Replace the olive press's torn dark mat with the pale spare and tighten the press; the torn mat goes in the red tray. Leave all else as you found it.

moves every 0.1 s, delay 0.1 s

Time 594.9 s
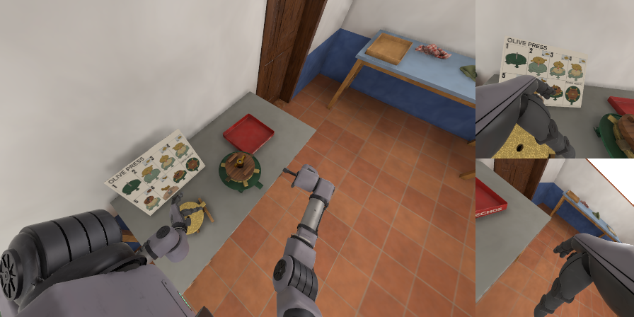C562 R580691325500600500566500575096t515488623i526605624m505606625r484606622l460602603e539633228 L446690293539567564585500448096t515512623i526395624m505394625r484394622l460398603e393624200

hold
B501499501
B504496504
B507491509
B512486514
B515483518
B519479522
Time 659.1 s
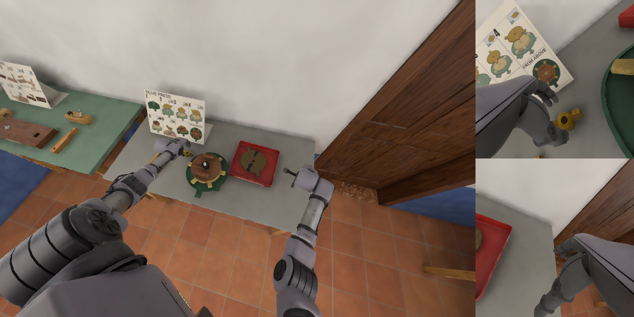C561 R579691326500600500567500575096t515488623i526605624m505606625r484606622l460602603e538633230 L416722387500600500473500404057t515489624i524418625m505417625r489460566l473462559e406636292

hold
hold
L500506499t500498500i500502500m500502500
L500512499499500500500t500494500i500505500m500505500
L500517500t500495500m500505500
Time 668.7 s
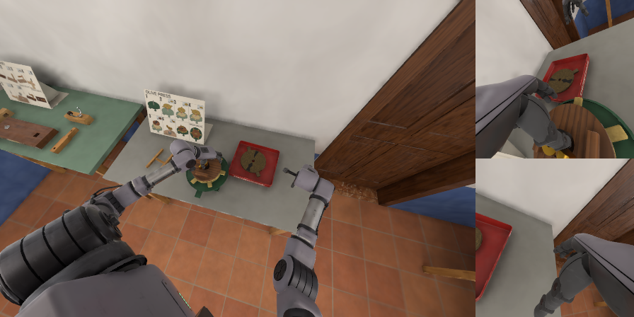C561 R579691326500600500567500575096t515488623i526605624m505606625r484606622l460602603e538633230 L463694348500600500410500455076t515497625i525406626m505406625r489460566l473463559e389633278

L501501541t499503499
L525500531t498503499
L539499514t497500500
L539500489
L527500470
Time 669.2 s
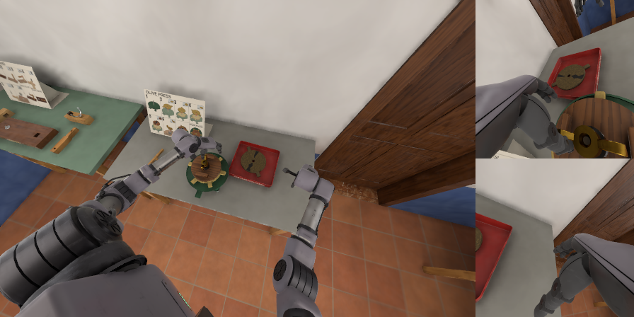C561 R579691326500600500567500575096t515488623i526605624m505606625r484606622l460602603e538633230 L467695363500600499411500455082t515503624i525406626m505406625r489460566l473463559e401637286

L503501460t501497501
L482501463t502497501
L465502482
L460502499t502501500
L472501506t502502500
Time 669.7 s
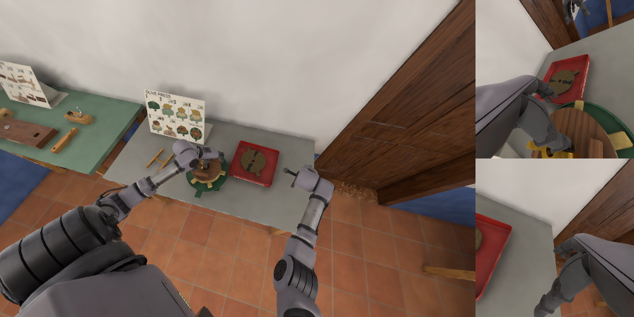C561 R579691326500600500567500575096t515488623i526605624m505606625r484606622l460602603e538633230 L466695348500600500410500455077t514498625i525406626m505406625r489460566l473463559e393636277

L488500503
L499500500t500502500
Lt499502499
Lt499501500
Lt499500500
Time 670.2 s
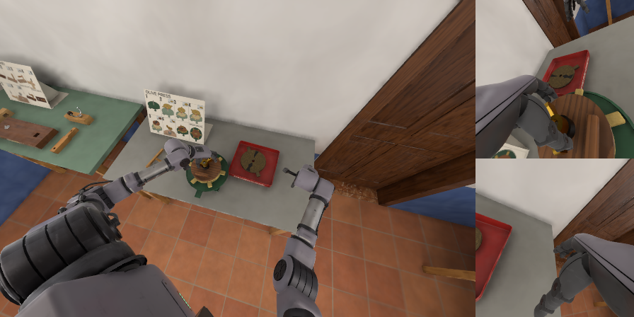C561 R579691326500600500567500575096t515488623i526605624m505606625r484606622l460602603e538633230 L459695349500600500411500455080t516501625i525406626m505406625r489460566l473463559e386629280

L499500503
L496500507
L494500510t498499500
L494500512
L496500512t498500499
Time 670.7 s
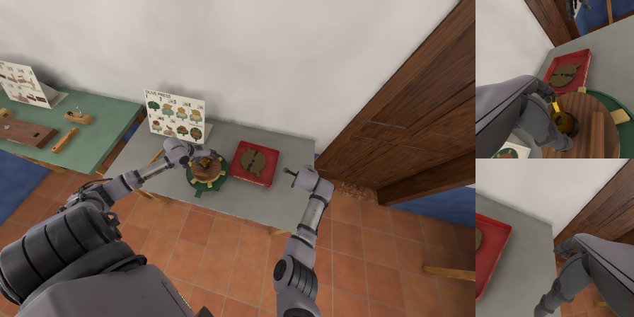C561 R580691326500600500567500575096t515488623i526605624m505606625r484606622l460602603e538633230 L458695352500600500411500455079t516500625i525406626m505406625r489460566l473463559e386628281

L498500512
L500499512
L502499513
L504499513t497499500
L505499512
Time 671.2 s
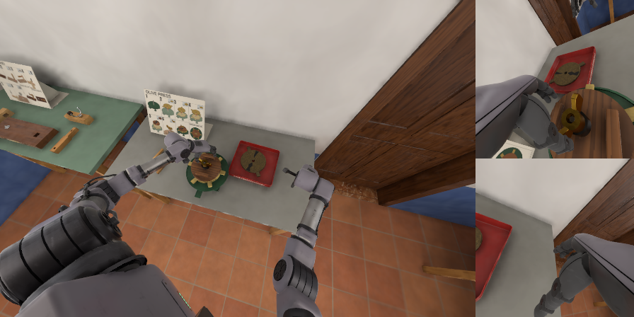C561 R579691326500600500567500575096t515488623i526605624m505606625r484606622l460602603e538633230 L457695358500600499411500455081t517502624i525406626m505406625r489460566l473463559e388629285

L505499510t495497500
hold
Lt493494501
hold
L501499503501501500500t492492501
L501499503t493490501
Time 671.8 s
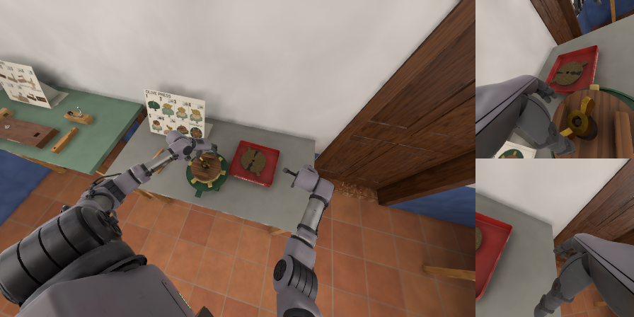C561 R579691326500600500567500575096t515488623i526605624m505606625r484606622l460602603e538633230 L459695361500600499411500454085t517506624i525406626m505406625r489460566l473463559e392631286

Lt492489501
L500498500i500499500m500499500
L497497494t492489501
L495492492t494489501i500499500
L497486495m500499500
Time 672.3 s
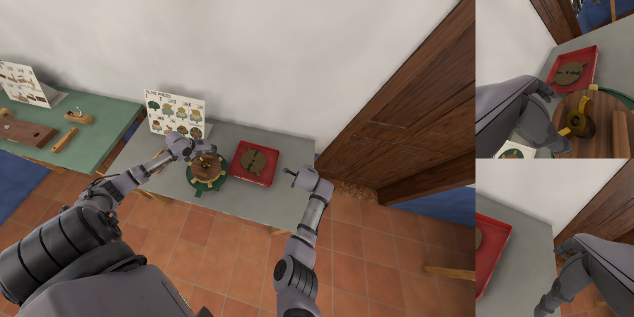C561 R580691326500600500567500575096t515488623i526605624m505606625r484606622l460602603e538633230 L458695359500600500411500454081t513502624i525405626m505405625r489460566l473463559e390630285

L499479494501498499500t499496500
L499473487503494498500t501498500
L497475475505490498500t502501500
L497484461506486497500t504506500
L499492451507484496500t504506500
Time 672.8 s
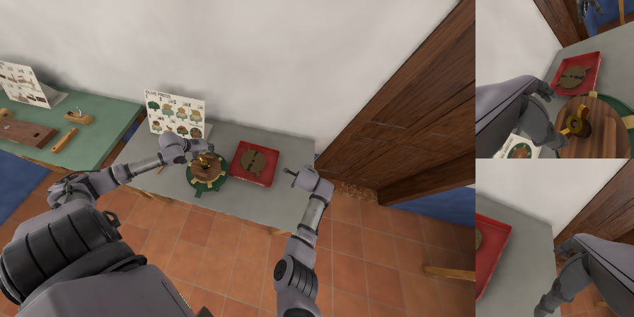C561 R579691326500600500567500575096t515488623i526605624m505606625r484606622l460602603e538633230 L456684353501600505415503448075t511495625i525405626m505405625r489460566l473463559e377617285

L499497448508483495500t503505500
L497499448508483495500
L496501449508483495500
L496502451507483496500
L497503455507484496500
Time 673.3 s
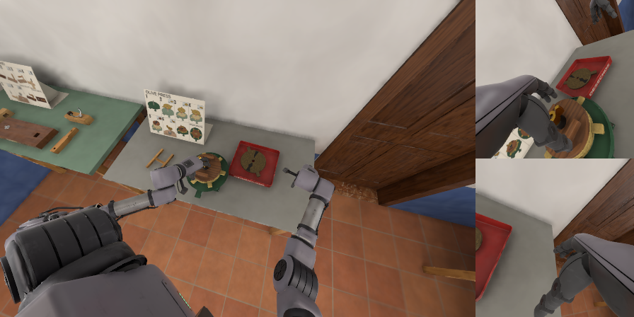C561 R579691326500600500567500575096t515488623i526605624m505606625r484606622l460602603e539633230 L455681328506598519435518427082t515502625i525405626m505405625r489460566l473463559e372623254

L498503463506487497500
L499503475504491498500
L499502487
L499501494500498500500
L499500497500499500500
